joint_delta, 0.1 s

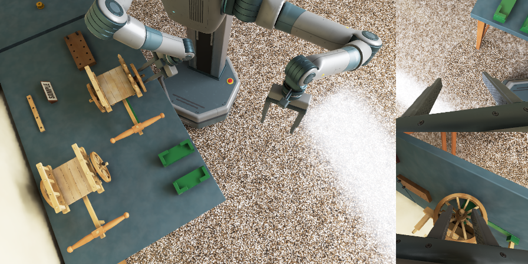R joints 114 -15 -125 129 -83 93 159, 402 -96 77, 40 -66 -64, 53 73 -42, 46. L joints 114 91 -90 128 90 -100 36, 430 520 219, 28 11 -95, 1 -99 -11, 100. Torso joints 623. Base. Camera 853 395 1136, -28 -14 -95, -43 90 0

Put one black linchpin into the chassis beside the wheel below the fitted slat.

R520491542498538511498500 B500500500
